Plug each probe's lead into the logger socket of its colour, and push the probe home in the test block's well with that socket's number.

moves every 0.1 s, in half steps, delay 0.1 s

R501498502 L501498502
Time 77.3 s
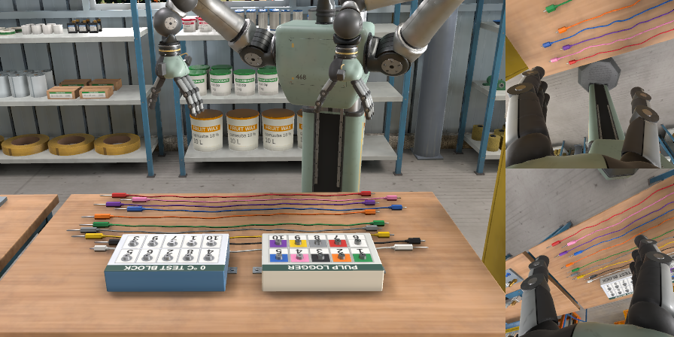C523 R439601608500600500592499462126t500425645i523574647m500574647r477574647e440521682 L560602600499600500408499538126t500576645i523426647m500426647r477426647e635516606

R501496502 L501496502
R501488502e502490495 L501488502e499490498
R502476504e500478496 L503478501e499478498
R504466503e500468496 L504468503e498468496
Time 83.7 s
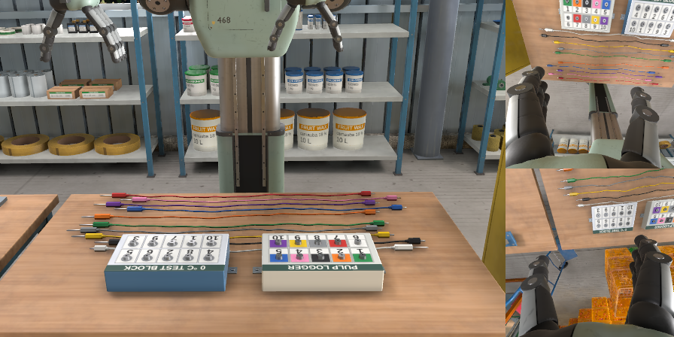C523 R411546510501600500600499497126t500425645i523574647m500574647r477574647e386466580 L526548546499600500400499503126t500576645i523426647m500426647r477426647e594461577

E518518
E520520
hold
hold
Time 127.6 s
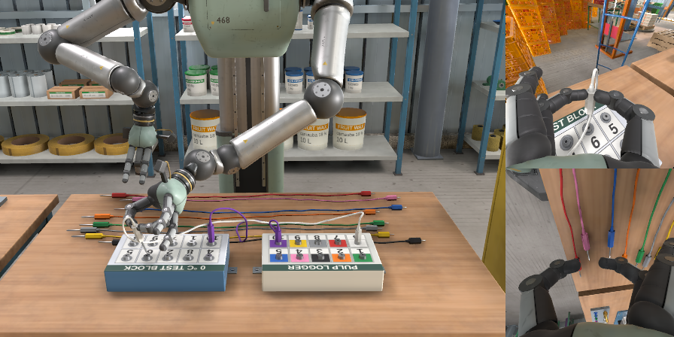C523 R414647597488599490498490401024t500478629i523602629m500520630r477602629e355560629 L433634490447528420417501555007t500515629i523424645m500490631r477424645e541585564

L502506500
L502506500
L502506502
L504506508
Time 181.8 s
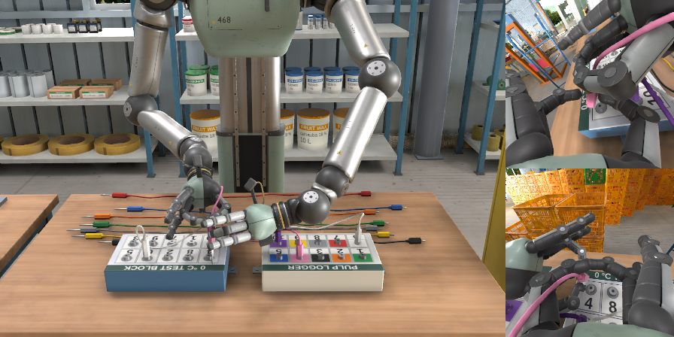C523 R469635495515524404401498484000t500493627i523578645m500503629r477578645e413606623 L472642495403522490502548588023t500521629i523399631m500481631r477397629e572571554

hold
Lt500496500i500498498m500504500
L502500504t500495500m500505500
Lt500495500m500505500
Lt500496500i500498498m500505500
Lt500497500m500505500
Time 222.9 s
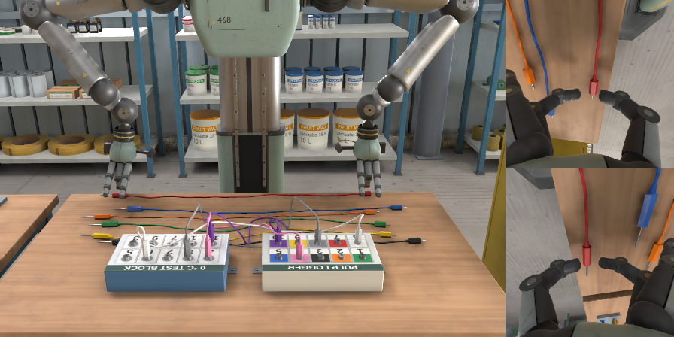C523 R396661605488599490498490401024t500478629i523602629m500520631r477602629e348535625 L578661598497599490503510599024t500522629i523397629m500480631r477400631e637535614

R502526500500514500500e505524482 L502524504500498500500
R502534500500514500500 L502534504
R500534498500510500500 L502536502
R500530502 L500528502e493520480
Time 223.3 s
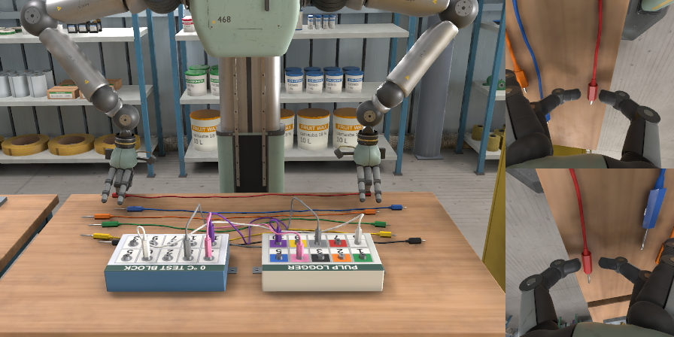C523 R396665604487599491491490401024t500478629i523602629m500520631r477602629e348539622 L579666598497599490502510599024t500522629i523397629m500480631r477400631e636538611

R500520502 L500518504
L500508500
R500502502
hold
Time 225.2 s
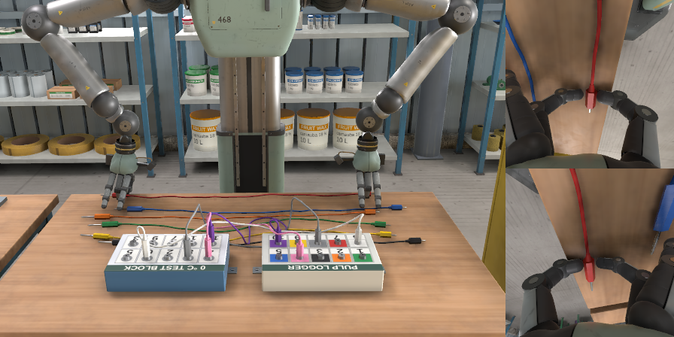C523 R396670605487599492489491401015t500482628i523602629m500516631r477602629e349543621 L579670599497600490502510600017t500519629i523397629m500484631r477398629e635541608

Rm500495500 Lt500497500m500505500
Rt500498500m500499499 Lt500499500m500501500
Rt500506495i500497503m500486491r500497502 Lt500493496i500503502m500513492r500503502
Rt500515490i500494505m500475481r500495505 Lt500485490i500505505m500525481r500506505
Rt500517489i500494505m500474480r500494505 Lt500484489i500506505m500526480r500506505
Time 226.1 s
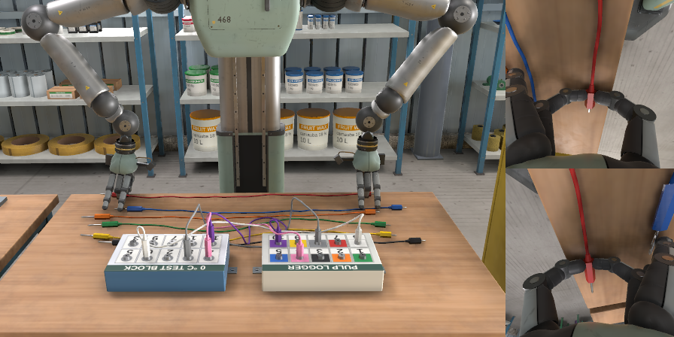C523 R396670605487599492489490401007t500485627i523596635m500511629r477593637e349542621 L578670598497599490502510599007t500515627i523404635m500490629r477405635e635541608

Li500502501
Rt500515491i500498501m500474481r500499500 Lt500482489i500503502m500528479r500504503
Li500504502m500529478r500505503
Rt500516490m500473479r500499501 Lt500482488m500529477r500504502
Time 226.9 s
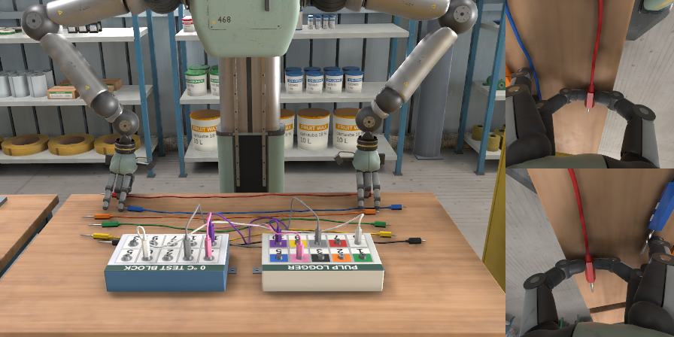C523 R396670604487599492489490401007t500486627i523589640m500511630r477587641e349542621 L578670598497599490502510599007t500514628i523413641m500489630r477412640e635541609

Ri500494503m500471476r500497502 Lt500479485i500505503m500533472r500505503
Ri500493504m500470475r500498501 Li500506503m500533471
hold
Rt500519487i500493504m500469474r500499500 Lt500478484m500534470
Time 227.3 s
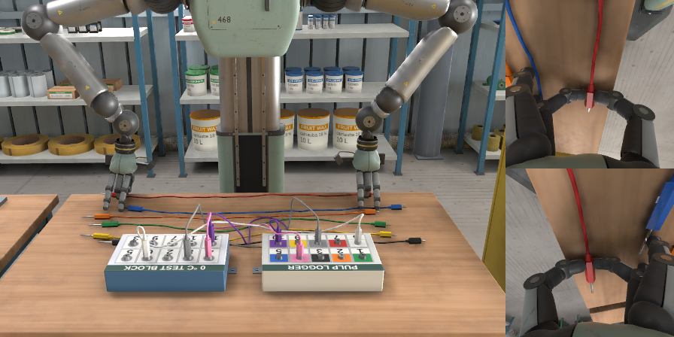C523 R396670604487599491489490401007t500486627i523587640m500511630r477585642e349542621 L578670598497599489502511599007t500514628i523415642m500489631r477414641e635541609

Rm500469473r500498501
Rt500520486r500497501
Rm500469472r500496502 Li500506503m500535469r500504502
R500486502500500500500 L500490506
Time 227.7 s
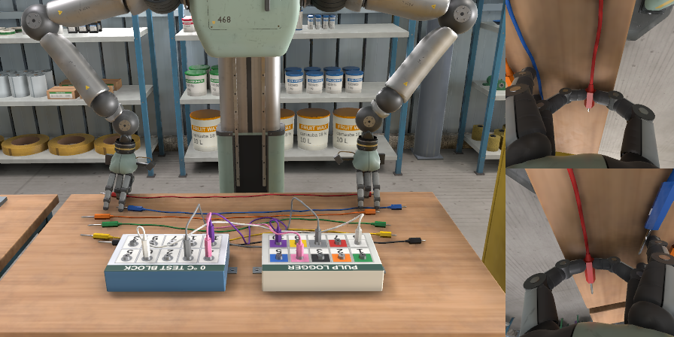C523 R396670604487599491489489401007t500486627i523586641m500511630r477583643e349542621 L578670598497599489502511599007t500513628i523416642m500489631r477414642e635541609

R502464500500502498500m500468472r500496501 L500470504502500502500
R511440482496506492500 L496446494502500508500t500477483m500535468r500504502
R523424461490510484500i500497501 L491428482501500518500
R532424447485512478500 L485428466501500526500
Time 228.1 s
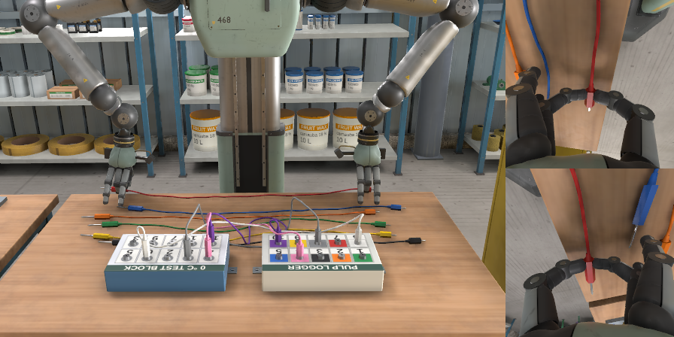C523 R397663602490599490486488402007t500486628i523580644m500511630r477578645e348537624 L578664598495599490502510599006t500514629i523422645m500490631r477418644e637536612

R540432435483514475500 L479436455501500528500t500477482m500535467r500502501
R542438429483516475500 L474442443501500528500
R542442427483516475500 L472448437501500528500
R542444427483514473500 L474452435501500530500
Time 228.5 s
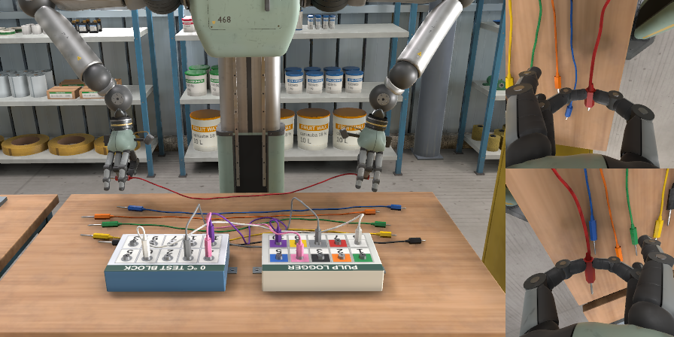C523 R405647589505597478473480406007t500486628i523578645m500511630r477577645e347527628 L573649588476596490500510599006t500513629i523422645m500489632r477421645e639525621

R544444425483514473500 L472456433501500530500
R542448427483516473500 L472458433501500530500
R544450425481516473500 L472460431501500530500
R544452423481516473500 L472462429499500530500
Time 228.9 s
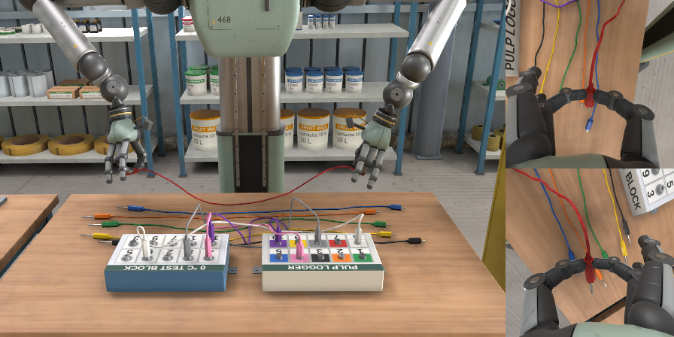C523 R415636572521591465458476412007t500486628i523578645m500511630r477577645e347523628 L567639574455589491498509600006t500513629i523422645m500489632r477421645e639524620

R544454423481516471500 L470464429499500530500
R540458427481516471500 L470468427499500530500
R540460427481516473500 L470470425499500530500
R540464427481516473500 L470474425501500530500
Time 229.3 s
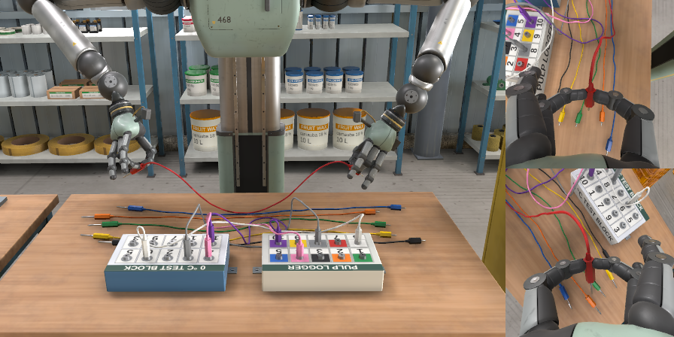C523 R424626555534580450443475422007t500486628i523578645m500511630r477577645e347526626 L560631558437577491496509600006t500513629i523422645m500489632r477421645e638527614

R540468427481516473500 L470478423501500530500
R540472427481516473500 L470480423499500530500e486526444
R538474429481518473500e511546460 L472482423499500530500
R538474431479518473500 L472482423499500530500
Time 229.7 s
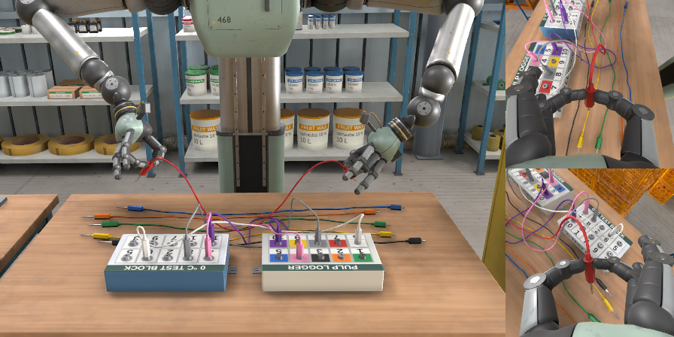C523 R433619538542564436430478433007t500486628i523578645m500511630r477577645e348534620 L553626541421561492495507600006t500513629i523422645m500489632r477421645e636533603

R536476431479516473500 L472486425501500532500
R536482435481516473500 L472490425501500530500
R538482433481516471500 L470490423499500530500
R536492437481516471500 L472504427499498530500
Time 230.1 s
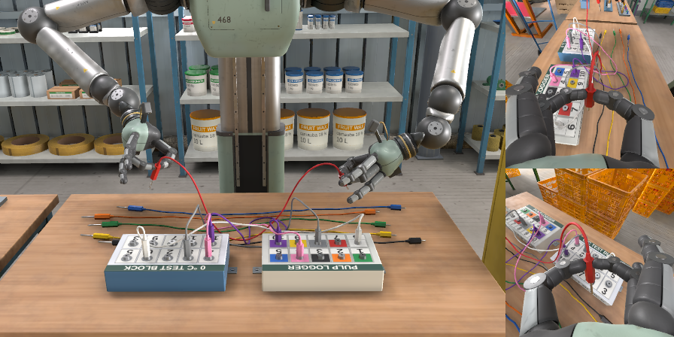C523 R441613522544545422418485445007t500486628i523578645m500511630r477577645e351545611 L547622523409541493495505600006t500513629i523422645m500489632r477421645e630541590

R534504439481516473500 L476522433499498530500
R525534453483516477500e549582462 L482548451499500526500
R513568472487514480500e553582472 L491570474501500520500
R506582490492508486500e548570484 L498572492500498510500
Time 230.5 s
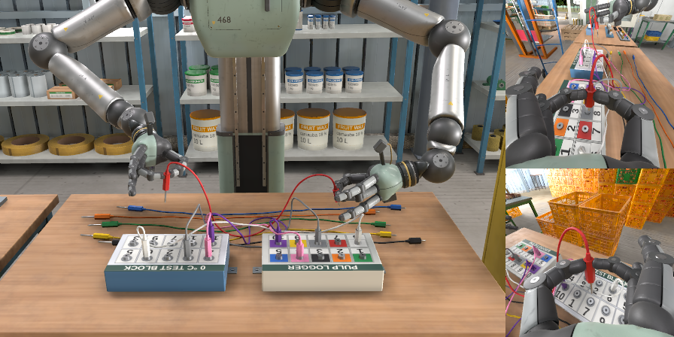C523 R448615508541526413410496456007t500486628i523578645m500511630r477577645e360561603 L542626509402521493494504600006t500513629i523422645m500489632r477421645e619555579

R502570500 L500558500
R500552506 L500542504
R498534504 L498530504
R500520502t500522484m500466470 L498516502500500500500
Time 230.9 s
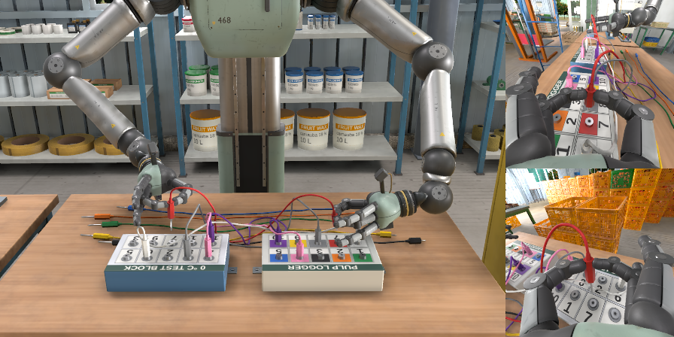C523 R448630507540520410409500459007t500486628i523578645m500511630r477577645e367572601 L541640508402516493493504600006t500513629i523422645m500489632r477421645e609566575

hold
hold
hold
hold
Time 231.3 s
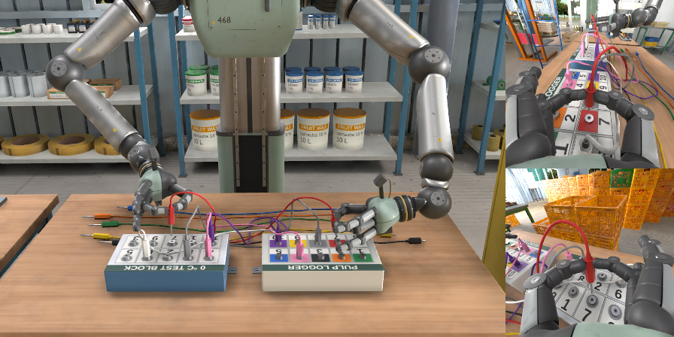C523 R448633507540520410409499459007t500486628i523578645m500511631r477579644e369574601 L541642508402516493493504600006t500513629i523422645m500489632r477421645e608568575

hold
hold
R498506506 L506504502
R498510510 L510508504
R498512510 L508510506
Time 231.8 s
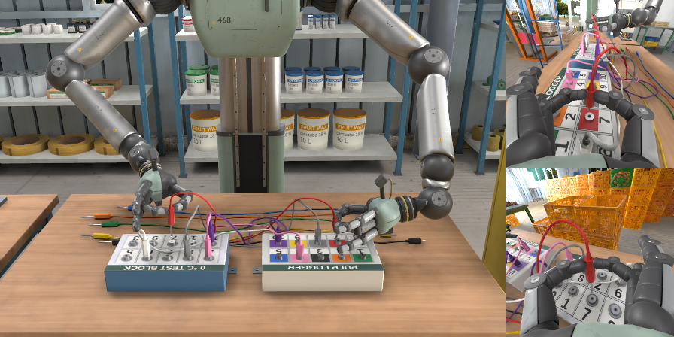C523 R448634507540520410409499459007t500486628i523578645m500511631r477579644e369574601 L542643508402516493493504600006t500513629i523422645m500489632r477421645e607568575

R498512506 L504510504
R500512502 L498510502
R502510500 L496506500
R500510500 L494504502
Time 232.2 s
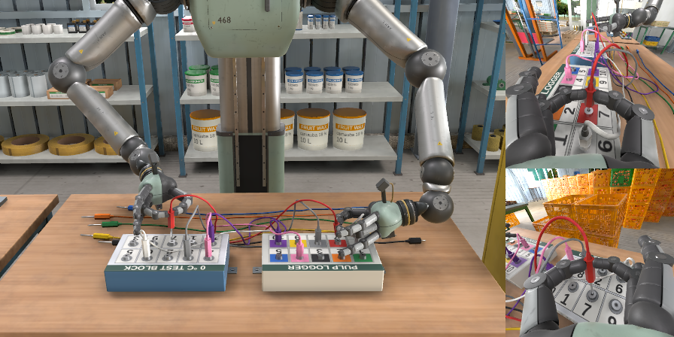C523 R448636508540520410409499459007t500486628i523578645m500511631r477580644e369575602 L543645508402516493493504600006t500513629i523422645m500489632r477421645e606570574

R500512502 L496506502
R498510506 L500506502
R496508510500500500500 L508508502498500498500
R493508516504500504500 L514510500492500490500
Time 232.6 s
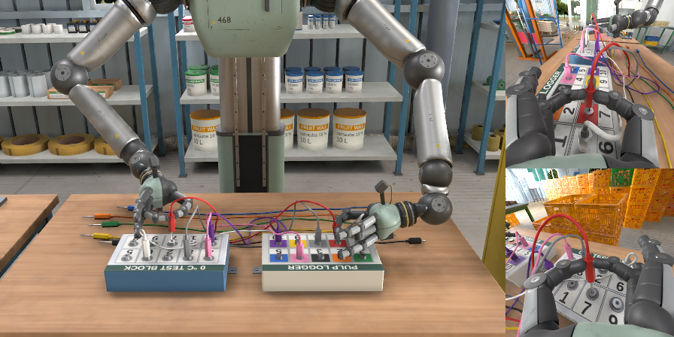C523 R448638508540520410409499459007t500486628i523578645m500511631r477579644e371576602 L543647508402516493493504600006t500513629i523422645m500489632r477421645e605571574

R489508520506500506500t500523484m500465468r500499501 L518508495485498482500
R491506516506500506500 L518506495
L514504496496498494500
hold
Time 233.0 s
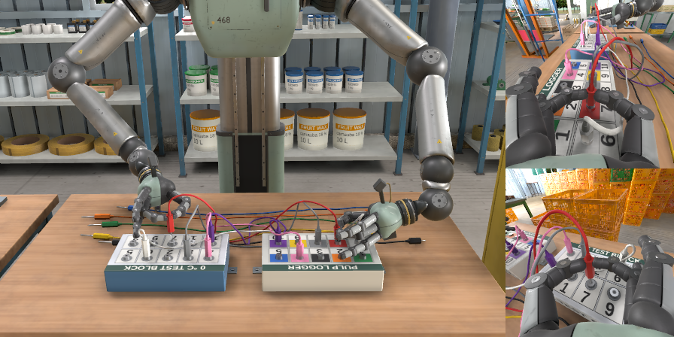C523 R446640511539523411409498459006t500486630i523578645m500510632r477578645e369575603 L543648508403522491494510599006t500514631i523422645m500491632r477421645e607568574

Rt500523481m500465466 L514502498t500476479r500501500
hold
hold
hold
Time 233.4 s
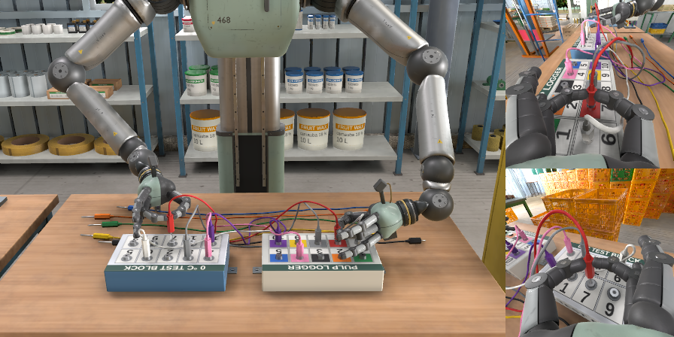C523 R446640511539523411409498459006t500486630i523578645m500510632r477578645e369575603 L544648508403522491493510599006t500515631i523422645m500491632r477422645e607568574

hold
R498510504 L516504497
R498520506e510506494 L518508495
R500528506e512510494 L518514495
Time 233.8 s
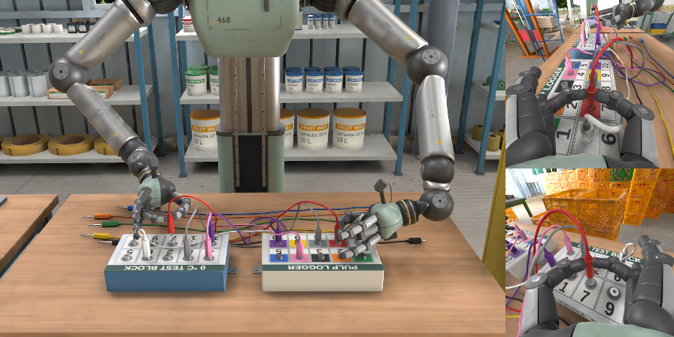C523 R446641511539523411409498459006t500486630i523578645m500510632r477578645e369576603 L544648508403522491493511599006t500515631i523422645m500491632r477422645e607568574

R500532502e514514496 L516518497
R500536504e514516500 L516524497
R498536506e512516500 L516524497
R498532506 L516524497t500473477m500536465
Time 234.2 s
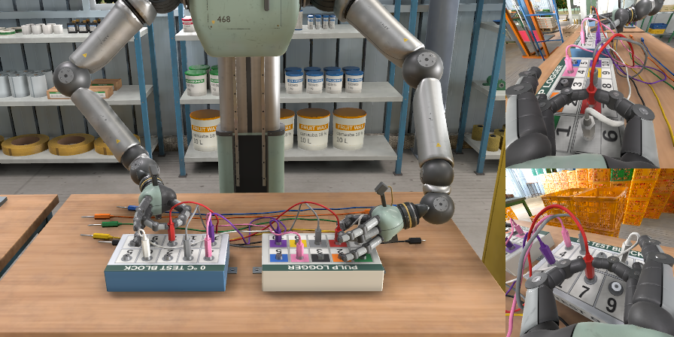C523 R446646511539522411409498459006t500486630i523578645m500510632r477578645e372578602 L544649508403521491494511599007t500515631i523422645m500491632r477422645e604570573

R498526506 L516526499
R498528506 L516528497
L516528497500498494500
hold
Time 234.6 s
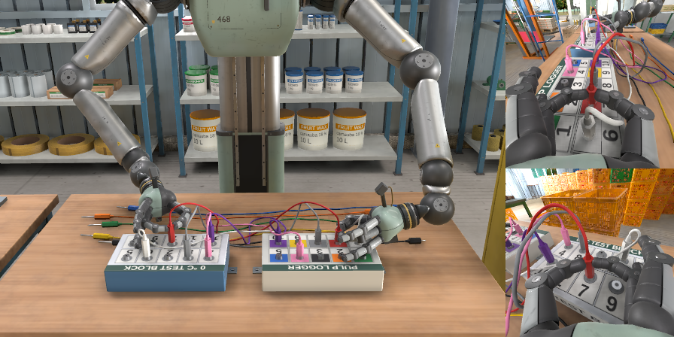C523 R446647511539521410409498459006t500486630i523578645m500510632r477578645e373580602 L544650508403521491494512599007t500515631i523422645m500491632r477422645e603571573

hold
R498518506t500519486m500471476 L512518500t500473478m500535466
R500510504t500507496m500488494 L510508500t500480485i500494497m500527477r500494497
R500504504t500499500m500499500 L506504500t500494493i500486492m500508492r500486492
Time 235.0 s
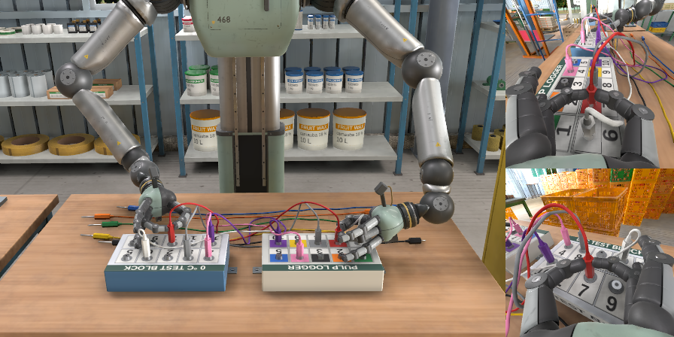C523 R446647511539522411409498459006t500486630i523578645m500510632r477578645e373579602 L544650508403522491493512599007t500515632i523422645m500491632r477422645e604570573

R500502504m500501500 L506500500t500505498i500482489m500491498r500482489
R500498502t500499500 L504498500t500507499i500482488m500488499r500484490
Rt500499500m500501500 Lt500507499i500487491m500487500r500487491
Rt500497500m500503500 Lt500504498m500494501
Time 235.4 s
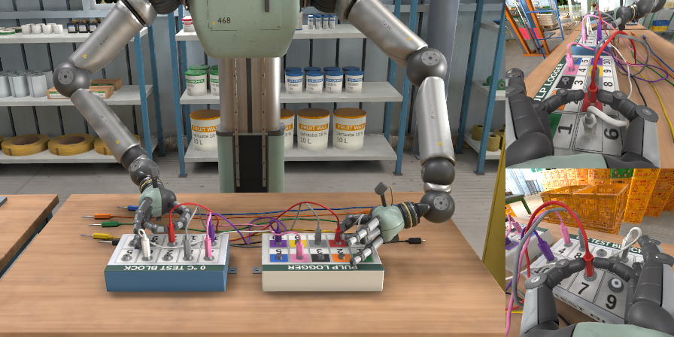C523 R446647512539524411409498459009t500484630i523578645m500512632r477578645e372579603 L545650507403524490493511599020t500520630i523401633m500483630r477402633e606569574

Rt500493499i500508496m500508499r500508496 Lt500501499
Rt500491499i500516491m500511498r500516491 Lm500501500r500498498
Rt500495499i500517490m500507499r500517490 L500498504t500499500i500498498m500501500
Rt500499499i500515490m500502499r500515490
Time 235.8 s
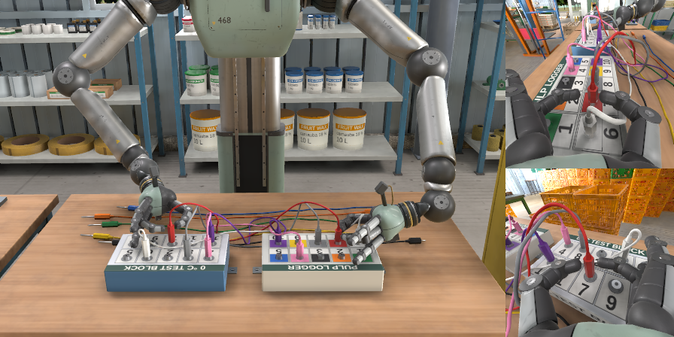C523 R446647512539524411409498459024t500478629i523588639m500520631r477588640e372578603 L545649507403524490493512599025t500522629i523399631m500479630r477399631e606569574

Ri500510492r500510493
Rt500501500i500506495m500499500r500507495
Ri500504497
hold
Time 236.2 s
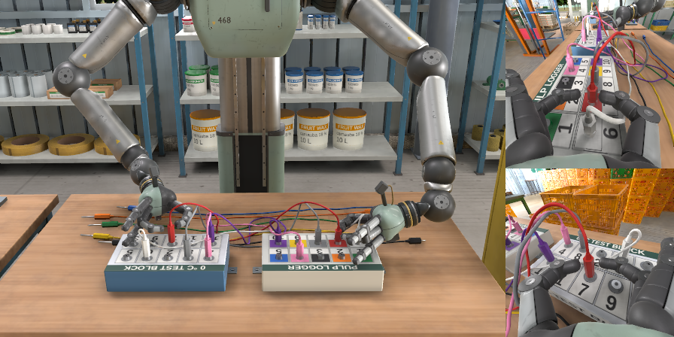C523 R446647512539524411409498459025t500478628i523600631m500520631r477601631e372578603 L545649507403524490493512599024t500522629i523399631m500480630r477399631e607569574

R498500502r500502498
hold
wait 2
R493480516 L510482504
R487460532 L526464507
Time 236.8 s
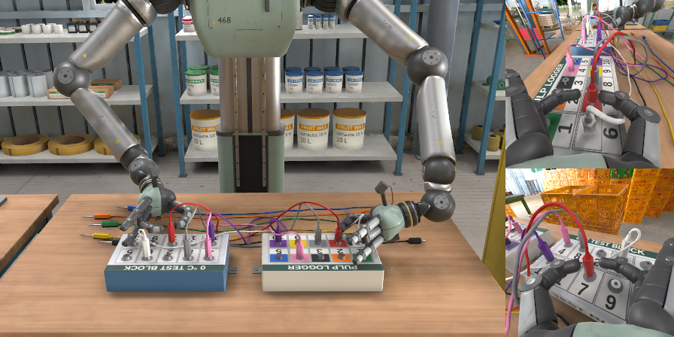C523 R446646512539524411409498459024t500478629i523603629m500520631r477601631e372578603 L545649508403524490493511599024t500522629i523399631m500480630r477399631e607569574

R480444549502496506500 L542446515500500494500
R474438557506490512500 L551438524500500488500
R472440559511486520500 L553438528499498480500
R474450557515484526500 L549446534501498474500e559408530
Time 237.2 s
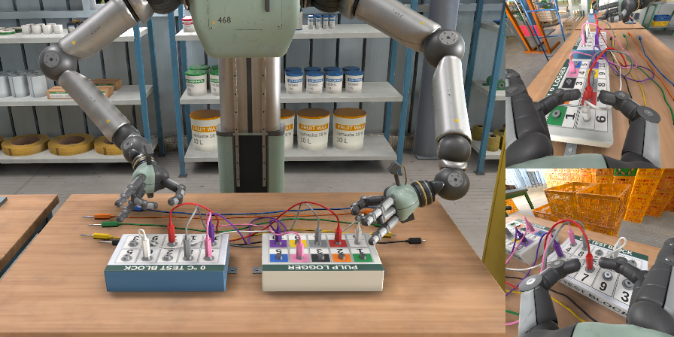C523 R441635522541530414411494455024t500478629i523602629m500520631r477601631e362568608 L554638511405530490493512599024t500522629i523399631m500480630r477399631e617558578

R472458555515482528500 L547452541501500470500
R472464555515482526500 L545458545501500470500
R472470557517480527500 L546464549503500470500
R472476557517480527500 L544470553503500470500
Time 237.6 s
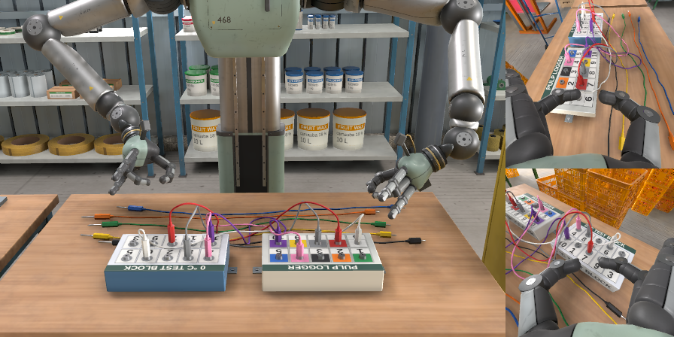C523 R436626534543548424420483443024t500478629i523602629m500520631r477601631e351548615 L565629519414550489494513599024t500522629i523399631m500480630r477399631e629539587

R472482557515482526500 L540476557501500468500
R472488557515482526500 L540482559501500468500
R472492555517482527500 L538486561501500470500
R472498555517482527500 L536492561501498470500
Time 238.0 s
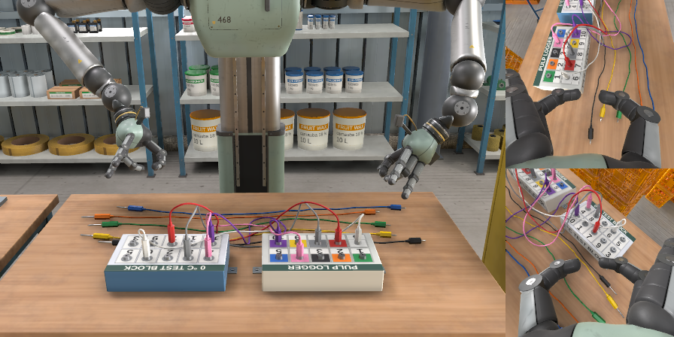C523 R430623547542565437433475430024t500478629i523602629m500520631r477601631e347533623 L574625531428569488496513599024t500522629i523399631m500480630r477399631e635529601

R474504553517482527500 L534498563501498468500
R474508553517482527500 L532504563501500468500
R474512551517482527500 L530508561501500470500
R476518549517482527500 L528514561501500470500
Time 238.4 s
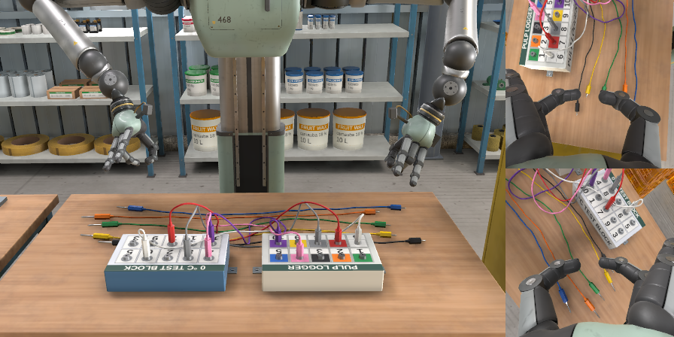C523 R424625558534580451448472419024t500478629i523602629m500520631r477601631e347524628 L582625544446584488498513599024t500522629i523399631m500480630r477399631e638525614

R477524547517482527500 L526520561503498468500
R479528545517482527500 L522524559503498468500
R481532541515482528500 L520530557501498468500
R481536539515482528500 L520534555501498468500
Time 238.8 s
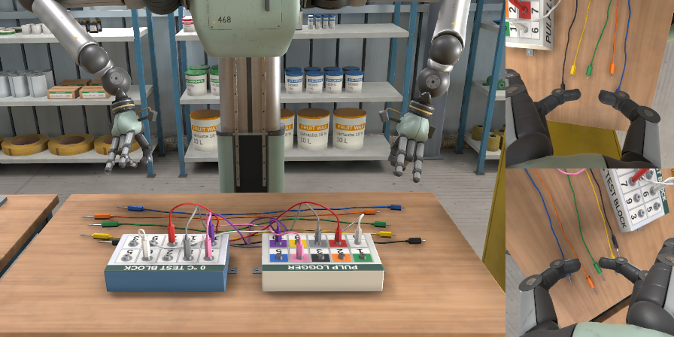C523 R419630568522591465466474410024t500478629i523602629m500520631r477601631e347524627 L588630557468594488499512599024t500522629i523399631m500480630r477399631e639524623

R483540537517484527500 L518540551501498470500
R485544534517484527500 L516544548501500470500
R487548528517484527500 L511550542501500468500
R489552526517482529500e522572431 L511554538501498468500
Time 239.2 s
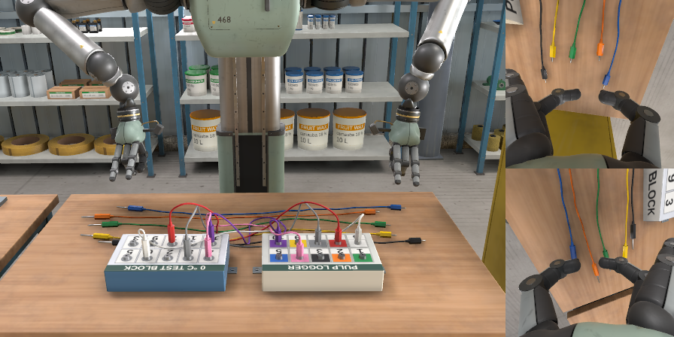C523 R415640576507597478482480404024t500478629i523602629m500520631r477601631e347533620 L593640568490599489501511599024t500522629i523399631m500480630r477399631e639524623

R493554520517482529500e530576421 L509560532501498470500
R493558516515484526500e538572427 L507564526501500474500
R496560514511490518500 L505560518499500484500
R496558512504496508500 L502552512e491524464
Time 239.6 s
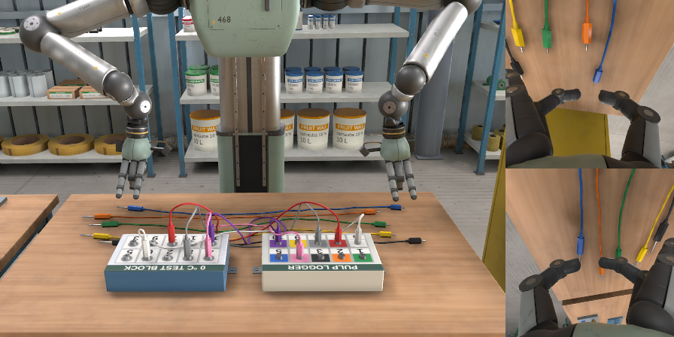C523 R413652580490599489498489401024t500478629i523602629m500520631r477601631e353548606 L594654573510599490502510599024t500522629i523399631m500480630r477399631e637530611

R498546512 L502538510e491514472
R498530508 L500524506e495510484
R498514504 L500512504500500500500
R498504500500500500500
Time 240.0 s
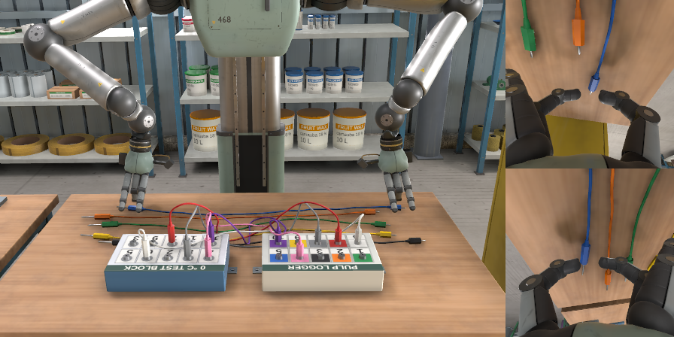C523 R413661581488599490499490401024t500478629i523602629m500520631r477601631e356553604 L595661575512599490502510599024t500522629i523399631m500480630r477399631e636534605

R500500500
L498498500
R500500502500502500500 L498500502500502500500
R502510502500516500500 L498510502500510500500
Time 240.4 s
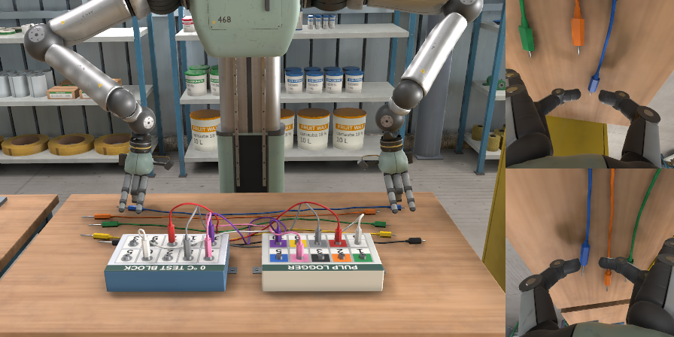C523 R413661581488599490499490401024t500478629i523602629m500520631r477601631e356554604 L595662575512599490502510599024t500522629i523399631m500480630r477399631e636534605

R504524502500530500500 L500522504500520500500
R506532500500530500500 L500532504500520500500
R504534502500520500500 L502534502500514500500e494522492
R502528502500510498500 L500528504
